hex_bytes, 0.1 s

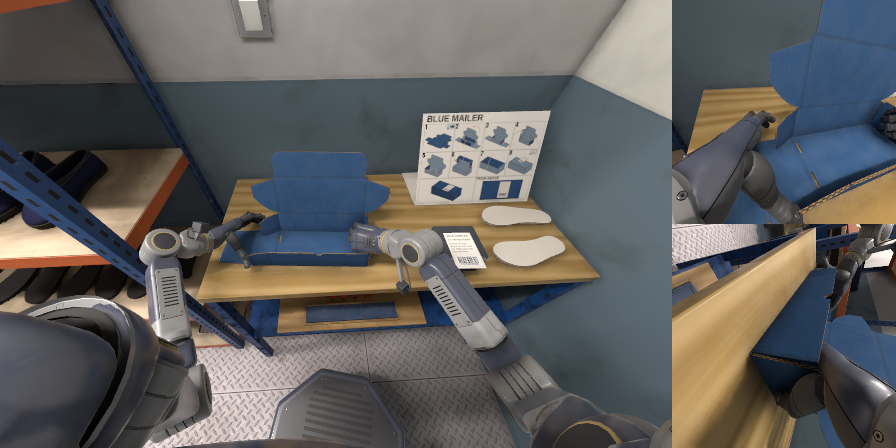R 87 565 413, 10 71 70, -100 8 6, 13, tips 12 33 124, 21 62 125, 3 60 125, -13 58 122, -28 58 109. L -226 552 396, 70 71 0, -4 3 -100, 96, tips 14 37 106, 21 -130 107, 4 -131 108, -13 -131 104, -31 -124 84. Base. Camera 590, 0 76 65, 100 0 0

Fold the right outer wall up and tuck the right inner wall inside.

800800800800800800FF9800800800800800800800800800800800800800800800800800800800800800000800800800800800800800800800800800800800800800800800800
